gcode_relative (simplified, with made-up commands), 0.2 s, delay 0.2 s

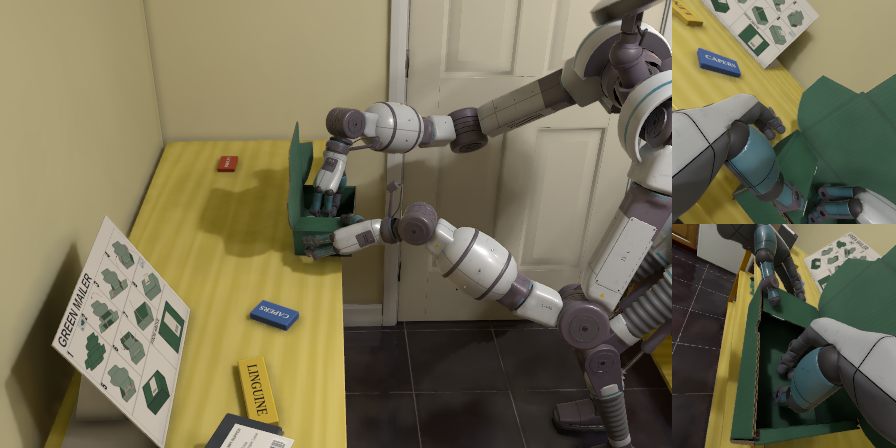R 844 -73 824, 6 -3 -100, 47 88 0, 20, tips 21 37 154, 30 77 155, 6 78 154. L 849 87 872, 53 -77 -35, -76 -62 20, 101, tips 20 3 153, 30 -118 155, 6 -119 155. Base. Camera 835 1729 1902, 0 -85 -52, -100 1 -1

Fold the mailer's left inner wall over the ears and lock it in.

T1 G91 G1 X4.3 Y0.9 Z23.5 A0.8 B0.4 C-4.0 S25.0
T2 G91 G1 X2.2 Y-0.2 Z-0.4 A0.0 B0.0 C0.0 S99.1
T2 M100 (thumb) 0.6 -1.1 -0.1
